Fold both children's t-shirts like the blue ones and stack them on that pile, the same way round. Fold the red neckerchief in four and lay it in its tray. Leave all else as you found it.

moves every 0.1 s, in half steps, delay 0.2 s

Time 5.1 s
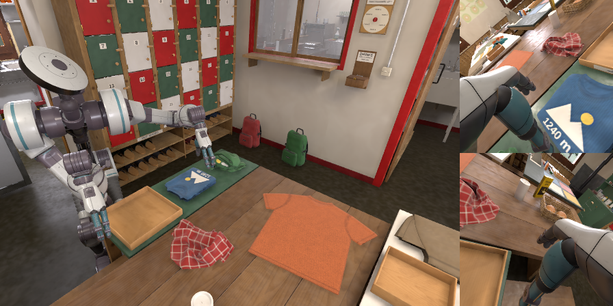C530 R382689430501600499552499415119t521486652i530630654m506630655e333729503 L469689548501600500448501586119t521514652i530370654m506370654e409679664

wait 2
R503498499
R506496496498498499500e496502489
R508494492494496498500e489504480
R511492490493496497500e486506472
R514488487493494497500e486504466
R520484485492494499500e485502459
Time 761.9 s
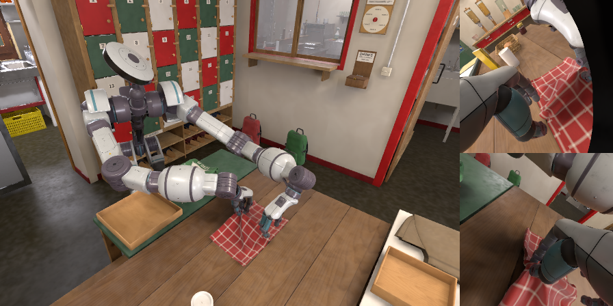C530 R519707468502600501571498570000t521544653i529562654m506559654e392655465 L550707443496600501574502567055t521480653i530406655m505404655e518666550

L494500499498496499500
L493502501500496500500
L493500501500496500500
L493500501498496499500
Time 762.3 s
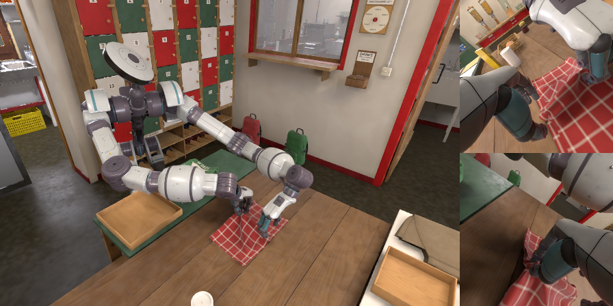C530 R519707468502600501571498570000t521544653i529562654m506559654e392655465 L548707443497600500573503569059t521482653i530403655m505402654e519669553

L495500502498496499500
L495500502498496499500
L496498500498496499500
L496500500
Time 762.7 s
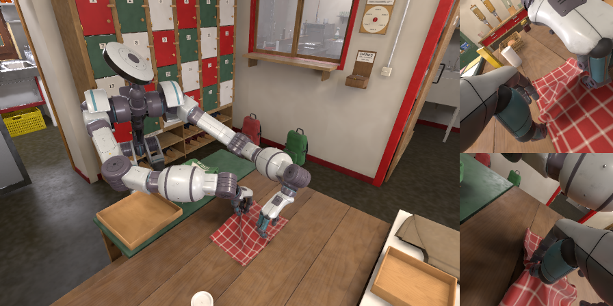C530 R519707468502600501571498570000t521544653i529562654m506559654e392655465 L547707443497600499570503571060t521482653i530403655m505402654e520671556

L496500500499498502500
hold
L497506501
L497510501
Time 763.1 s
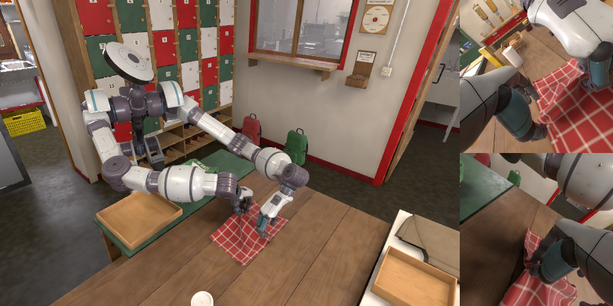C530 R519707468502600501571498570000t521544653i529562654m506559654e392655465 L546706443497600498569504572060t521482653i530403655m505402654e520672558

L497518503
L497522503
L495528502
L495530502
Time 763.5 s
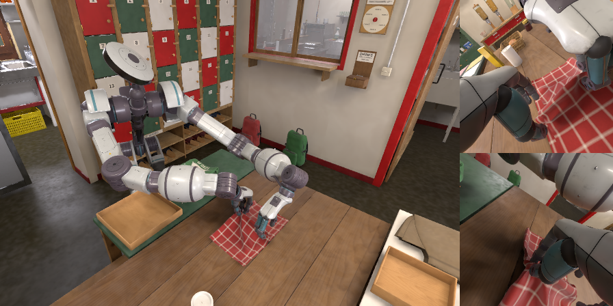C530 R519707468502600501571498570000t521544653i529562654m506559654e392655465 L545709444497600498569504572060t521482653i530403655m505402654e520674558

L494532504
L494532504
L496528505e502510512
L497524503
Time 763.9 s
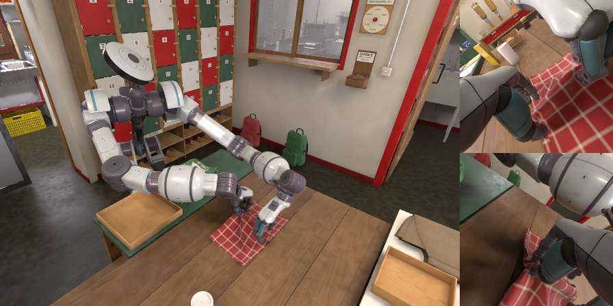C530 R519707468502600501571498570000t521544653i529562654m506559654e392655465 L544716445497600498569504572060t521482653i530403655m505402654e519677560

L498516504
L497510501
hold
hold
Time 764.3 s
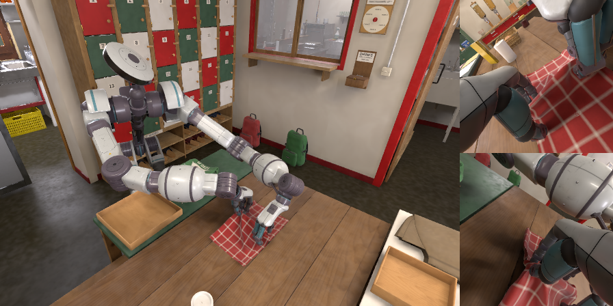C530 R519707468502600501571498570000t521544653i529562654m506559654e392655465 L544720445497600498569504572060t521482653i530403655m505402654e519679561

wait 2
Lt500496500i500503500m500503500
Lt500494500i500505500m500505500
L500502500t500494500
Lt500496500i500505500m500505500
Lt500496500i500505500m500505500
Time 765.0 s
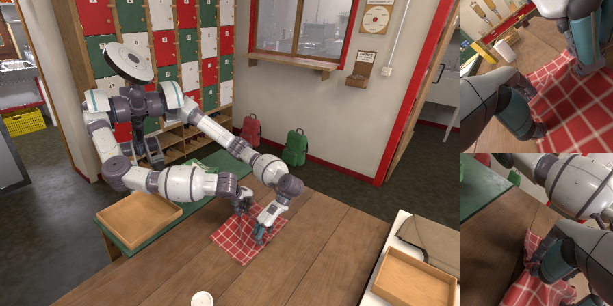C530 R519707468502600501571498570000t521544653i529562654m506559654e392655465 L544720445497600498569504572052t521478653i530406655m505405654e519679561

Li500505500m500505500
Lt500497500i500505500m500505500
Lt500496500i500505500m500505500
Li500505500m500505500
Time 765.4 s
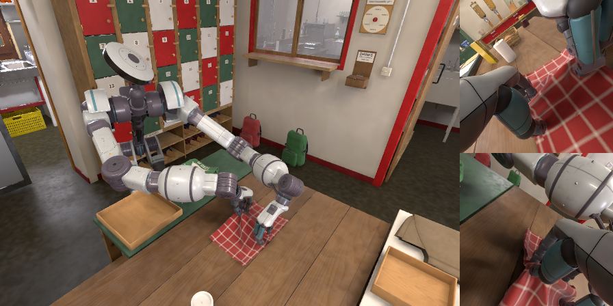C530 R519707468502600501571498570000t521544653i529562654m506559654e392655465 L544720445497600498569504572043t521474653i530411655m505410654e519679561

Lt500496500i500505500m500505500
Lt500496500i500505500m500505500
Lt500496500i500506500m500505500
Lt500496500i500506500m500505500
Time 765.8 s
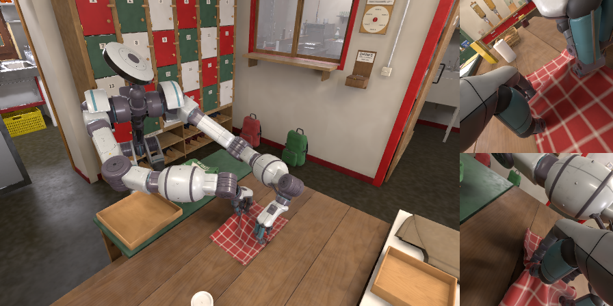C530 R519707468502600501571498570000t521544653i529562654m506559654e392655465 L544720445497600498569504572032t522470653i530418655m505417654e519679561

Lt500495500i500506500m500505500
Li500506500m500505500
Lt500495500i500506500m500505500
Lt500495500i500506500m500505500
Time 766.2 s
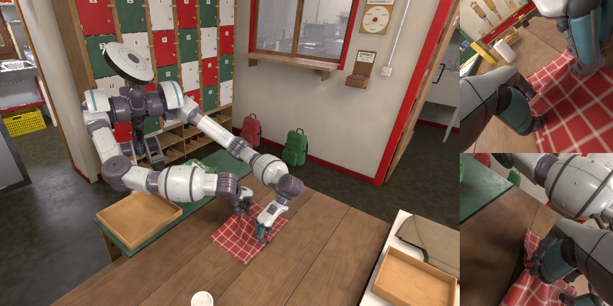C530 R519707468502600501571498570000t521544653i529562654m506559654e392655465 L544720445497600498569504572020t522465653i530425655m505423654e519679561

Lt500495500i500506500m500505500
Lt500495500i500507500m500505500
Lt500495500i500507499m500505500
Lt499495500i500507499m500505500
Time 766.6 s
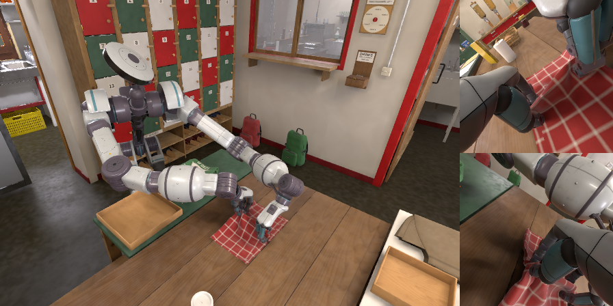C530 R519707468502600501571498570000t521544653i529562654m506559654e392655465 L544720445497600498569504572009t522459653i530432655m505429655e519679561

Lt500494500m500506500
Lt500493500m500506500
Lt500492499
Li499505498m501502499
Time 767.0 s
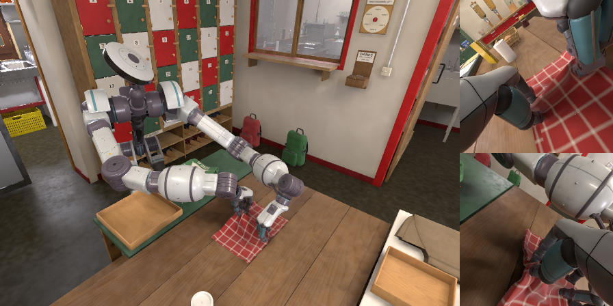C530 R519707468502600501571498570000t521544653i529562654m506559654e392655465 L544720445497600498569504572000t521456654i530436655m505435655e519679561

Lt501489496i499508497m501504498
Lt501486496i499510497
hold
Lm500504498
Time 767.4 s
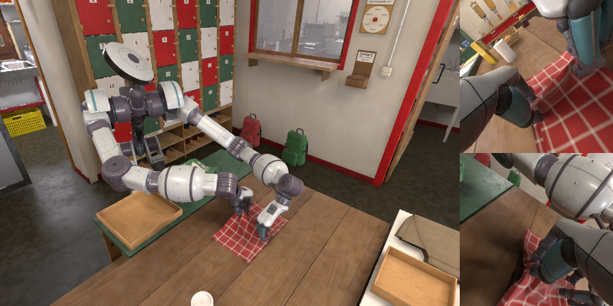C530 R519707468502600501571498570000t521544653i529562654m506559654e392655465 L544720445497600498569504572000t521455654i530436655m506437655e519679561

hold
hold
L500502500
hold
L500502500
Lt502486496
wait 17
R500498500 L500498500t502484495i499509497
R500496500 L500494500t503479493i499513495m501506497
R500490500 L501486498t503478493
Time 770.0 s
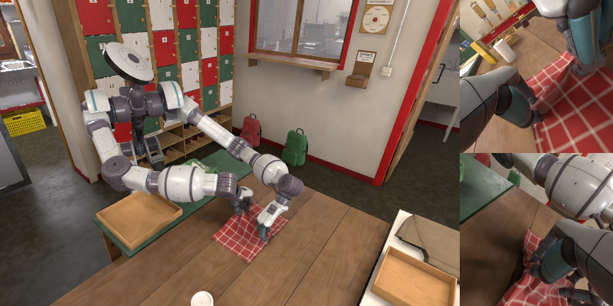C530 R519707468502600501571498570000t521544653i529562654m506559654e392655465 L544720445497600498569504572000t520455655i530437655m506438655e519679561

R498486499 L503476499
R498482499 L503470499
R499482497502498501500 L503468499499498497500
R501480498 L503466499
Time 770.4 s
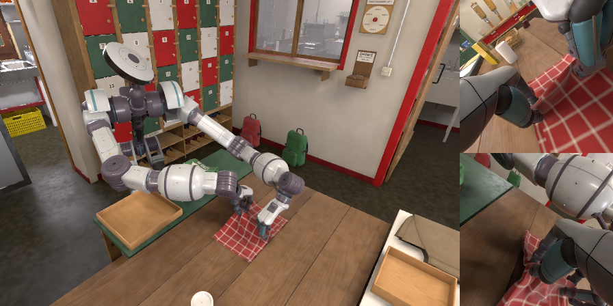C530 R519705468501600501571498570000t521544653i529562654m506559654e392654464 L544717445497600498569504572000t520455654i530437655m506438655e519678561

R500480500 L503464499500500500500
R500480500 L503464499
R499480497501498498500 L503464499
R499480497 L503466499
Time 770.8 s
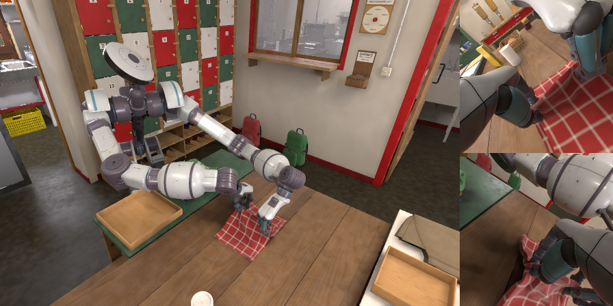C530 R519700468501600502570498571000t521544653i529562654m506559654e393653464 L544710445498600498569503573000t520455654i530437655m506438655e520676561

R498480499 L503466499
R500482500 L501468498
R500486500500498500500 L503474499
R500490500 L502482501
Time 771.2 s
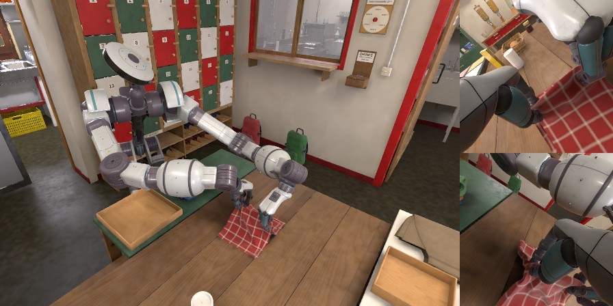C530 R519696468502600502570497572000t521544653i529562654m506559654e393651464 L545702444498600498569503573000t520455654i530437655m506438655e521673560

R500494500 L500488500
hold
hold
hold
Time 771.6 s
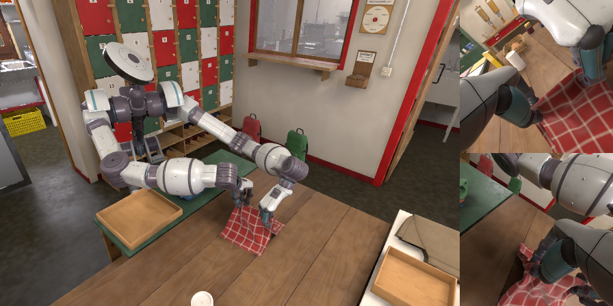C530 R519694468502600502569497572000t521544653i529562654m506559654e393650464 L545699444498600498569503573000t520455654i530437655m506438655e522671559

hold
R500496500 L502496501498500499500
R500484500e505508509 L500484500e496492498
R500470500e508510517 L500470500e492482494
R500460500e510502522 L499458497e487470490
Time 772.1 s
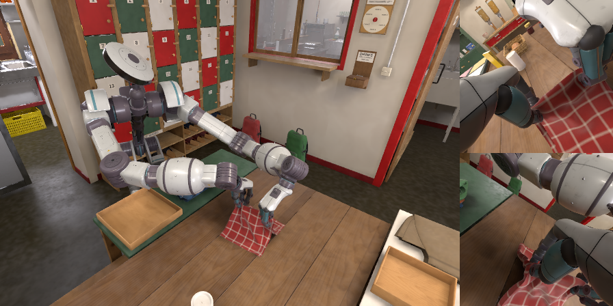C530 R519694468502600502569497572000t521544653i529562654m506559654e393650464 L545698444498600497569504573000t520455654i530437655m506438655e522671559

R498454499e510492522 L500452500e487464490
R502446501e512482523 L500446500501500498500e487458490
R502450501e509474519 L500450500e490458493
R500456500e508472517 L501454498e490458493
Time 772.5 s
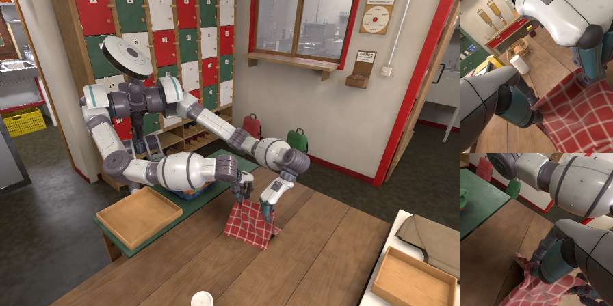C530 R519684468502600503569496572000t521544653i529562654m506559654e395650468 L545688444498600497569504573000t520455654i530437655m506438655e520665558

R500460500498500499500e506472516 L501460498500500500500e492460494
R500458500e506468516 L498458499e491458496
R500454500e506462516 L500456500e491456496
R500456500e508462517 L500454500e491454496
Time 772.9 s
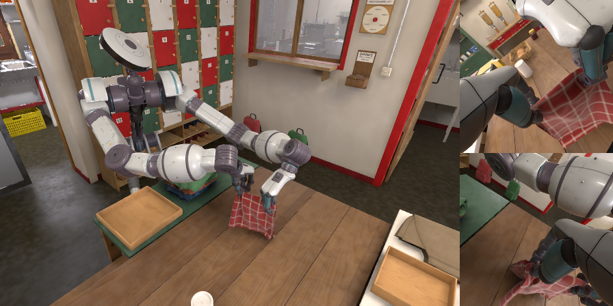C530 R519675468503600502569497572000t521544653i529562654m506559654e397645471 L545679444498600496569504573000t520455654i530437655m506438655e518657556

R500460500e507464518 L500458500e491456496
R500462500e507464518 L500460500e490456498
R500458500e507460518 L500458500498500499500e488454497
R500456500497500501500e507456520 L500456500e486450496
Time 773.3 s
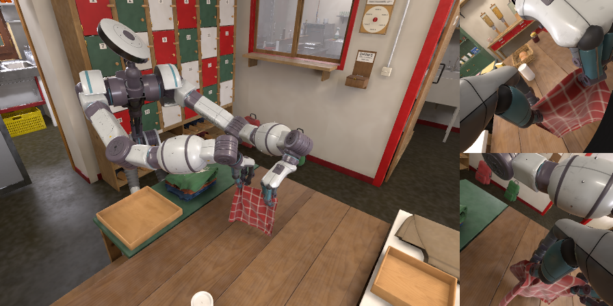C530 R519665468503600502569497572000t521544653i529562654m506559654e398637475 L545669444499600496569504573000t520455654i530437655m506438655e516647555

R500456500e508454523 L500456500e485446496
R499460502e507454525 L500460500e485444496
R499460502500500500500e508454527 L500458500e483442495
R500460500e508450532 L500460500e479438493
